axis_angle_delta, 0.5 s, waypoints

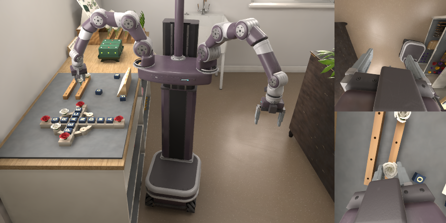R 40 -632 105, -35 -23 -91, -54 84 0, 38. L 397 502 160, 0 0 -100, 0 -100 0, 94. Base. Camera 1554 222 932, -82 -15 -55, -18 98 0

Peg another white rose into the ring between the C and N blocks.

right position: 16.3 10.3 0.8; rotation: 0.82 0.57 -0.05 0.5; gripper: 3.8
left position: 0.1 0.0 0.0
base: 0.0 0.0 0.0
